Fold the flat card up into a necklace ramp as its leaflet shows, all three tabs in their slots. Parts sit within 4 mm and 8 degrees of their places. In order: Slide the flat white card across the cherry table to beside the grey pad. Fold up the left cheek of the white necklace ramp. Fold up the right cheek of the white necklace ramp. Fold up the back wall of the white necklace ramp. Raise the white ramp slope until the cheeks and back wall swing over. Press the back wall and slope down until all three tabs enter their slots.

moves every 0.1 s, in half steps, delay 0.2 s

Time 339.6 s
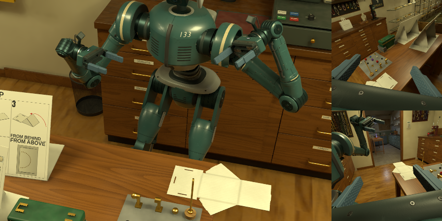C538 R458732617590507457458487410110e421789683 L553704578425529441453539579110e626755602

hold
R500496500 L500496500
R500482500e500482500 L500482500e500482500
R500466500e501464501 L500466500e500466500
R500454500e499454499 L500454500e500454500
R500448500e494452495 L500448500e506446500
R500450500e496454496 L500450500e506448500
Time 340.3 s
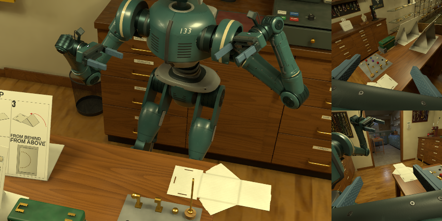C538 R458726617590507457458487410110e421785682 L553698578425529441453539579110e626751602

R500458500e500458500 L500458500e500458500
R500458500e501458501 L500458500e500460500
R500460500e501460501 L500460500e497462500
R500470500e506464505 L500470500e493472499
R500486500e507480507 L500484500e492488501
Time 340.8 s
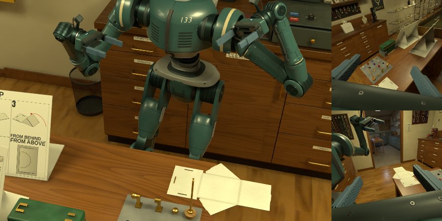C538 R458713617590507457458487410110e420773682 L553685578425529441453539579110e627738602

L500496500
hold
hold
hold
hold
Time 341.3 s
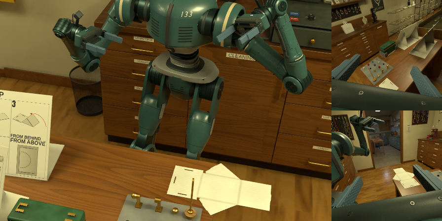C538 R458711617590507457458487410110e421768683 L553683578425529441453539579110e625734602

B505500492
B515501475
B525501458
B531501450
B530501452
B521502465
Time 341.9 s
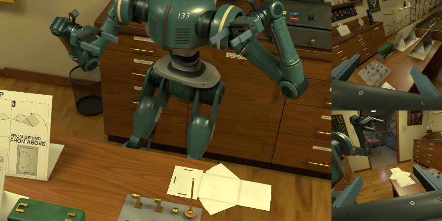C538 R451711616587507451452487413110e419768684 L544682571421529446459539582110e618734590

B509501484
hold
hold
hold
hold
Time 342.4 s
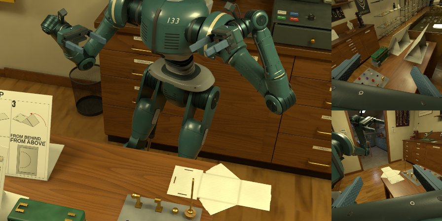C538 R441711615581507442443487419110e416768686 L528682560416529455468539586110e603734571

hold
hold
L502506491503498500480
L504516480507494498500
L509530463512488495500
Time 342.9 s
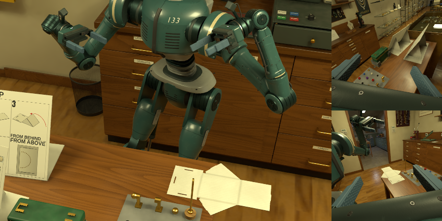C538 R441711616581507442443487419110e416768687 L528683561416529455467539586110e604734572

L512546444517482493500
L513564426521476492500
L513580416525472490500
L508594416528470490500
L504602420528470490500
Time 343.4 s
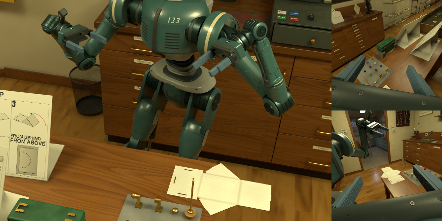C538 R441711616581507442443487419110e416768687 L531695546425541448456528585090e603739574

L499610429526470489500
L493614438526470489500
L491618450528470490500
L489620461528470490500
L489628474529468488500
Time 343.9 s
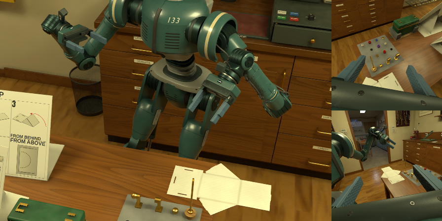C538 R441711616581507442443487419110e416768687 L530724527445562443436513576090e604746581

L491628486529468488500e486518504
L495628503532466488500e479526503
L498626517535464488500e476528503
L508620536537462485500e475530507
L514606550537462485500e486520506
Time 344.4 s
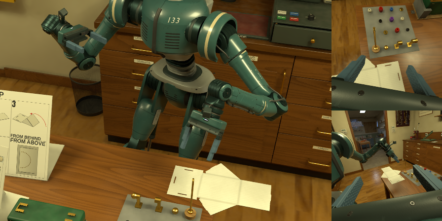C538 R441711616581507442443487419110e416768687 L528758523469582451416501555090e602750582

L513588543533464487500e498496493
L511568526528470490500e503484484
L508546512519480493500e498490487
L504528504511488497500
L501512501
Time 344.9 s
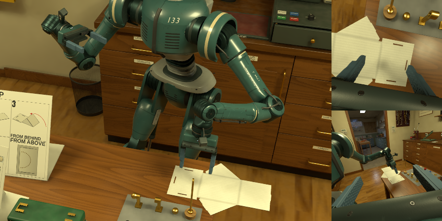C538 R441711616581507442443487419110e416768687 L531783533492596472403500526090e599753582

hold
L500500500
hold
L500502500
L499516501
L499532501
L497550503500502500500
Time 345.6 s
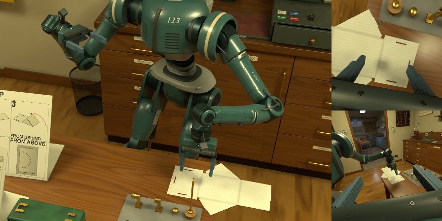C538 R441711616581507442443487419110e416768687 L531785533494596474403500522090e598753581

L496562504
L499556504
L499540504
L496520510
L491514522
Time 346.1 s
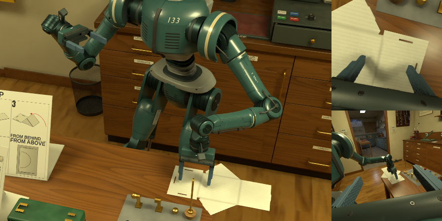C538 R441711616581507442443487419110e416768687 L530798534494597475403500523090e598756585

L480514544
L468516560504500498500
L451516555
L434516538e448530489
L424516529e443518471
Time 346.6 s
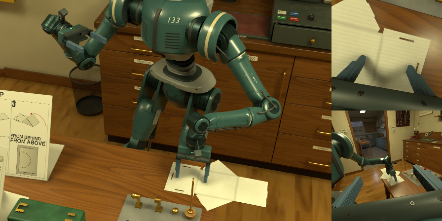C538 R441711616581507442443487419110e416768687 L526799541493596473403500523090e597758587

L419516525e442506462
L422518522e441500461
L422516522e440498463
L420518520e436496464
L420518520e434494466
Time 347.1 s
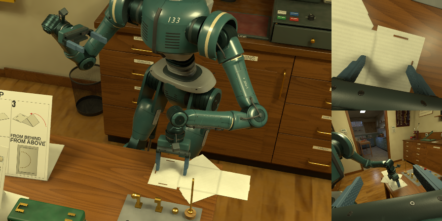C538 R441711616581507442443487419110e416768687 L508799548494596473403500523090e583761579

L421518523e432492469
L420518520503500500500e430488470
L501502496500500500500
hold
hold
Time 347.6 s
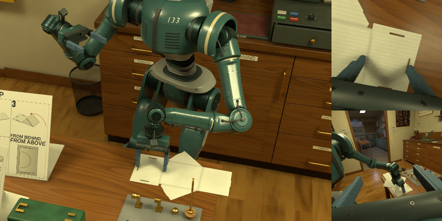C538 R441711616581507442443487419110e416768687 L492799552494596474403500524090e570760572

hold
hold
L512496492e513484488
L526492486501500499500e527470481
L530494487e532474488
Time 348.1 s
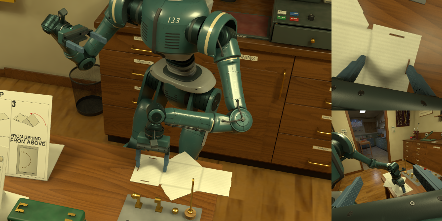C538 R441711616581507442443487419110e416768687 L492799551494596474403500524090e570759571

L528500493
R500502500 L517508496
L504512498
L493510502
L485506505
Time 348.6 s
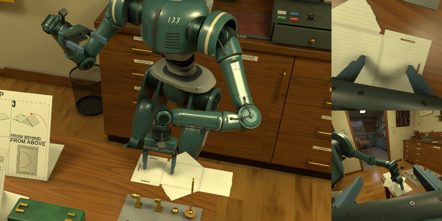C538 R441711616581507442443487419110e416768687 L498799549494596474403500524090e577754569

L471506509
L460506512
L453508514501500499500
L450508514e449506492
L450506514e451496486
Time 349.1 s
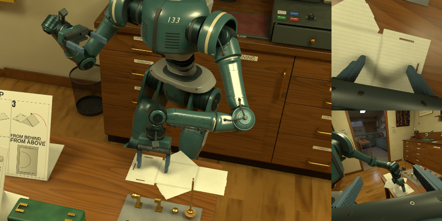C538 R441711616581507442443487419110e416768687 L492799550494596474403500524090e571756569

L447508515e450496490
L449508516e450494490
L451508516e450492490
L450508514e450496496
L449508516e448500502
